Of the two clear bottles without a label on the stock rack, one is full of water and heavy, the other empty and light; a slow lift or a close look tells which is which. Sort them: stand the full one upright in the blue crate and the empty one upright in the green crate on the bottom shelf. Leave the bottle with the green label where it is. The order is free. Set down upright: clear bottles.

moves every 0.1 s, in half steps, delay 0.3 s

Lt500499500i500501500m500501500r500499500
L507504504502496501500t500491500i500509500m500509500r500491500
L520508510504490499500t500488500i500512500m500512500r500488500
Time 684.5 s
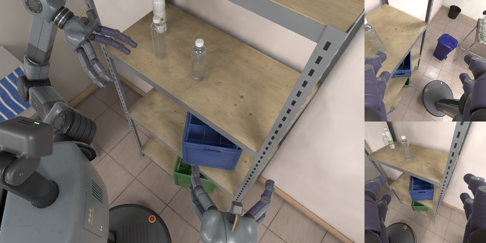C559 R525658302518546587598500480151t522413676i522587676m478587676r478413676e494720196 L446658400570564470473486405151t522588676i522412676m478412676r478588676e349709417

L536514518508482500500t500489500i500511500m500511500r500489500
L549518524510474501500t500493500i500511500m500511500r500489500
L555520528512470501500t500495500i500511500m500511500r500489500
L557522528510468501500t500495500i500511500m500511500r500489500
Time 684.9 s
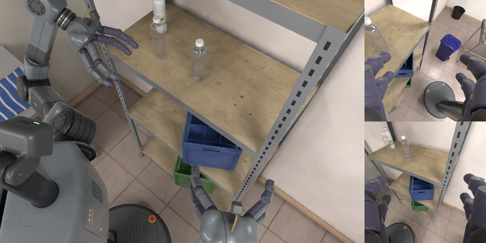C559 R525658302518546587598500480151t522413676i522587676m478587676r478413676e494720196 L450660403572566478480489403132t522576676i522424676m478424676r478576676e349708417

L559522529508466500500t500494500i500511500m500511500r500489500
L557522528508466502500t500493500i500511500m500511500r500489500
L557522528506466502500t500492500i500511500m500511500r500489500
L557522528504466501500t500491500i500510500m500510500r500490500e512454518
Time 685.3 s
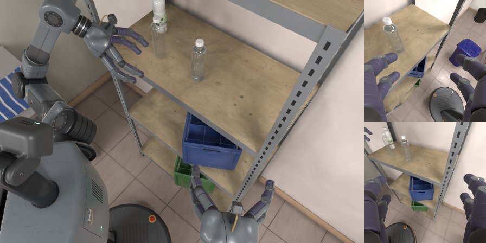C559 R525658302518546587598501480151t522413676i522587676m478587676r478413676e494720196 L463665410574567500504496400111t522568676i522438676m478438676r478562676e347702417

L555520528504464501500t500491500i500505500m500505500r500495500e520454526
L553520525504464501500t500491500i500504500m500504500r500496500
L553520525501466502500t500491500
L551520525500466500500t500495500i500514499m500514499r500486499
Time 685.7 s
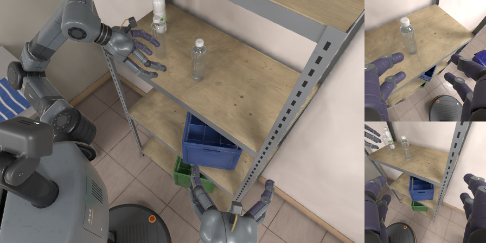C559 R525658302518546587598500480151t522413676i522587676m478587676r478413676e494720196 L475670417569569521530500405089t522557676i522449676m478449676r478551676e350692421

L547518523500466500500i500501500m500501500r500499500
L544516520500470500500t500499500
L535512516501476498500
L523508513501482498500
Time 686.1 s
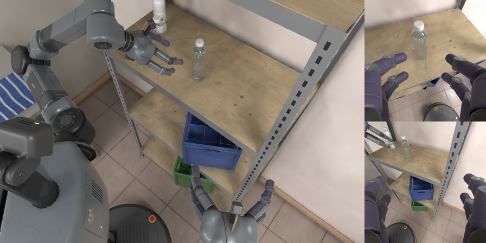C559 R525658302518546587598500480151t522413676i522587676m478587676r478413676e494720196 L486674423560570538553500415073t522550676i522457676m478457676r478543676e359680429

L512504508500490500500
hold
hold
hold
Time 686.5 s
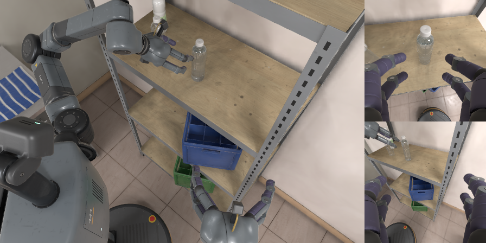C559 R525658302518546587598501480151t522413676i522587676m478587676r478413676e494720196 L492676426555570546565500424078t522549676i522452676m478452676r478548676e368676434

L502502501
L515508512
L529516524497500503500
L542524536496500505500
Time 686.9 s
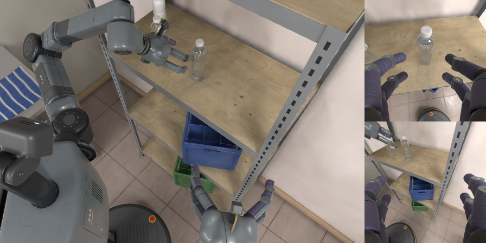C559 R525658302518546587598501480151t522413676i522587676m478587676r478413676e494720196 L492676426555570546565500424078t522549676i522452676m478452676r478548676e368676434

L552530543496500505500e538502519
L550530543495500505500e541504517
L542528536497500503500e530504512
L534524528497500503500
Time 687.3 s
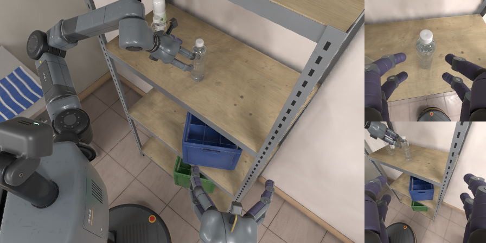C559 R525658302518546587598501480151t522413676i522587676m478587676r478413676e494720196 L501681434552573545565500424078t522549676i522452676m478452676r478548676e375676437

L527520522497500503500
L520516518
L515512512499500502500
L507506506
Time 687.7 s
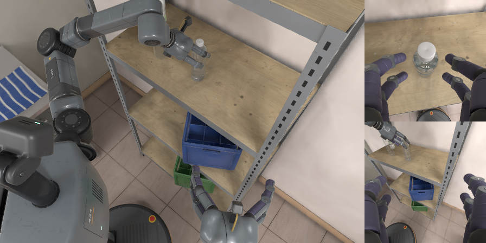C559 R525658302518546587598500480151t522413676i522587676m478587676r478413676e494720196 L509688441549576542565500424078t522549676i522452676m478452676r478548676e381676440

hold
hold
hold
hold
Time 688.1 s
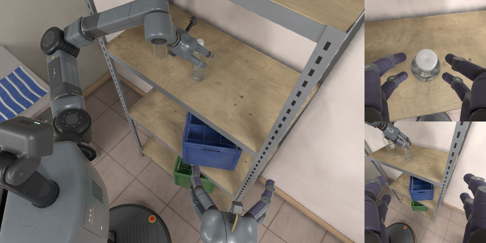C559 R525658302517546587598501480151t522413676i522587676m478587676r478413676e494720196 L511689442549577542565500424078t522549676i522452676m478452676r478548676e383677440

L502500501t500496500i500504500m500504500r500496500
Lt500488500i500512500m500512500r500488500
Lt500488500i500512500m500512500r500488500
Lt500487500i500512500m500512500r500488500
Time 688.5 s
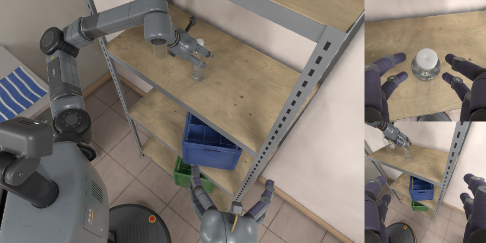C559 R525658302518546587598501480151t522413676i522587676m478587676r478413676e494720196 L511689442549576542565500424076t522548676i522453676m478453676r478547676e383677440

Lt500487500i500512500m500512500r500488500
Lt500498499i500502499m500502499r500498499
Lt500497498i500505498m500506498r500495498
Lt500493497i500511496m500512496r500489496
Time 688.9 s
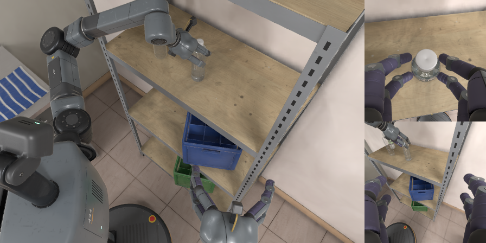C559 R525658302517546587598501480151t522413676i522587676m478587676r478413676e494720196 L511689442549576542565500424045t522532677i522467676m478467676r478533676e383677440

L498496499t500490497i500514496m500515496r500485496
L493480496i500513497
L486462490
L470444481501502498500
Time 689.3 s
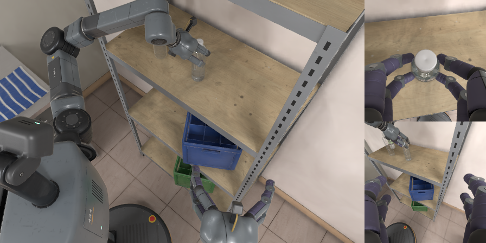C559 R525658302517546587598501480151t522413676i522587676m478587676r478413676e494720196 L511689442549577542565500424042t522530675i522470675m478469675r478531675e383677440

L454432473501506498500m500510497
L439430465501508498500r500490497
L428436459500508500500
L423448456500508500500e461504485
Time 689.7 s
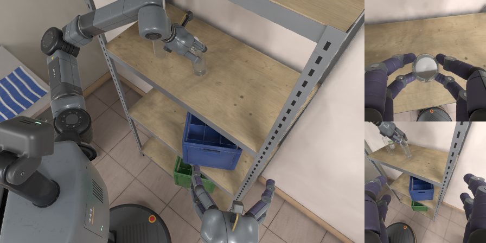C559 R525658303517546587598501480151t522413676i522587676m478587676r478413676e494720196 L505678439550576541563500422037t522528675i522472675m478473674r478528675e381676440

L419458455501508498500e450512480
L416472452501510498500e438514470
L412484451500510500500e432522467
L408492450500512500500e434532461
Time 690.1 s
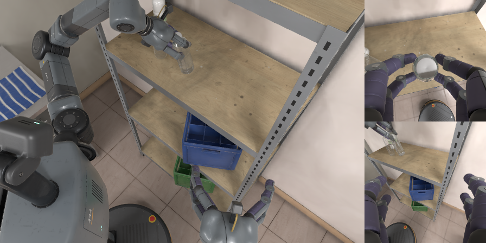C559 R525658302517546587598501480151t522413676i522587676m478587676r478413676e494720196 L489667429554575538558500418035t522528674i522473675m478473674r478528674e372677436

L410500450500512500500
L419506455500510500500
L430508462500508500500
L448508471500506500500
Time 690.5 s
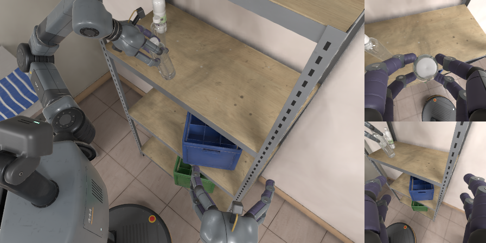C559 R525658302517546587598501480151t522413676i522587676m478587676r478413676e494720196 L469665418558574534551500414035t522528674i522473675m478473674r478528674e356684427

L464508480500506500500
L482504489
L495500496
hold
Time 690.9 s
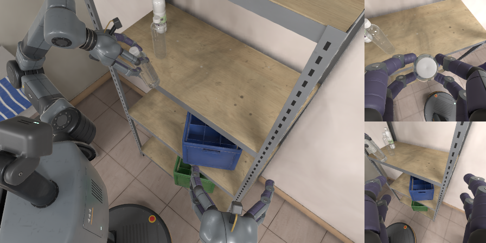C559 R525658302517546587598501480151t522413676i522587676m478587676r478413676e494720196 L457667412560574531546500411035t522528674i522473675m478473674r478528674e348693419

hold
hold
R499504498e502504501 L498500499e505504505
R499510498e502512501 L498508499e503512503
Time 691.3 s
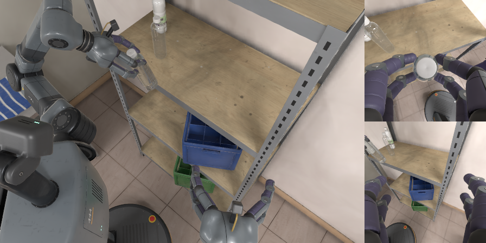C559 R525658302517546587598501480151t522413676i522587676m478587676r478413676e494720196 L457667411560574531546500411035t522528674i522473675m478473674r478528674e348694419

R500516500e500518500 L500516500e501516502
R500524500e500524500 L501522498e502522501
R500532500e500532500 L499530498e501530502
R501538498e500538500 L498536499e501538502
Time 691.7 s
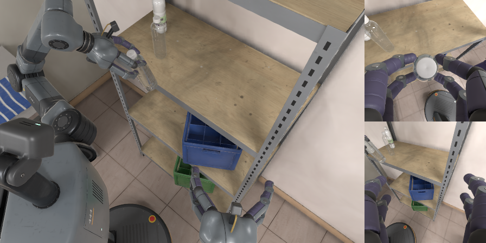C559 R525660302518546587598501480151t522413676i522587676m478587676r478413676e494722196 L456670411560574531546500411035t522528674i522473675m478473674r478528674e348696419

R499544498e498544499 L498540499e500542500
R498550499e496548499 L498546499e497546497
R500552500e496550499 L501550498e495548495
R501548498e498546499 L501546498e499546498
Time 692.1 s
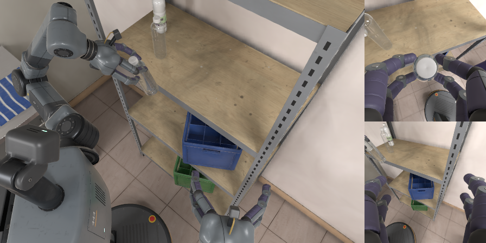C559 R525669302517546587598501480151t522413676i522587676m478587676r478413676e494731196 L456678411560574531546500411035t522528674i522473675m478473674r478528674e348705419

R501544498e498544499 L498542499e500544500
R498542499e500542500 L498540499e500542500
R498540499e502542501 L498540499e500540500
R500544500e500544500 L499544498e500544500
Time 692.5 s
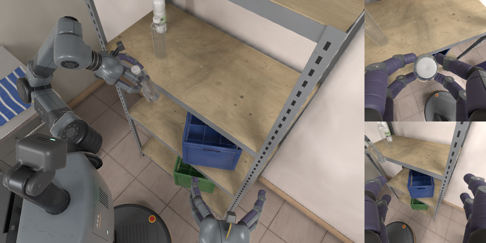C559 R525680302518546587598501480151t522413676i522587676m478587676r478413676e493742195 L457689411560574531546500411035t522528674i522473675m478473674r478528674e347715418

R500542500e500542500 L499540498e501542502
R500542500e500542500 L498538499e501540502
R499542498e500542500 L498540499e500542500
R499544498e498544499 L498544499e500544500
